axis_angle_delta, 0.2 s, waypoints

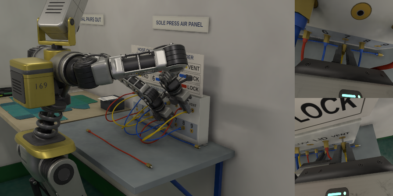R 568 -199 173, 58 -2 -81, -3 -100 0, 15. L 572 -87 71, 59 -3 -81, -6 -100 0, 15. Base. Camera -528 -1244 617, 61 75 -25, 77 -63 1

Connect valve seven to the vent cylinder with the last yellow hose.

right position: -0.1 0.1 0.0; gripper: 0.0
left position: 0.3 0.1 0.1; rotation: -0.47 0.03 0.88 1.3; gripper: 0.0
base: 0.0 0.0 0.0
